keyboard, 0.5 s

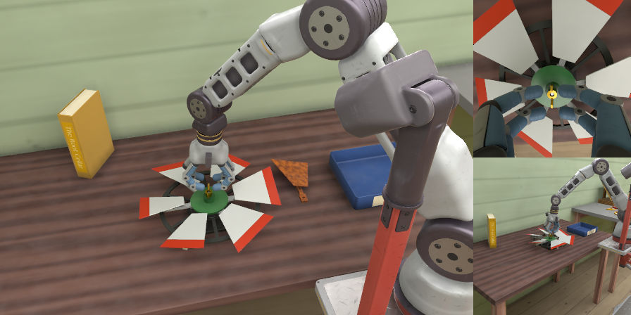R -99 773 849, -8 100 1, 100 8 1, 20, tips 18 -20 131, 18 17 131, -18 18 131, -18 -17 131. Base. Camera 884, -2 63 78, 100 4 0

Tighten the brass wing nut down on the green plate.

> d4 r12 w9 i7 q11 j11 z14 thumb 0 -2 0 index 0 3 0 middle 0 2 0 ring 0 -3 0
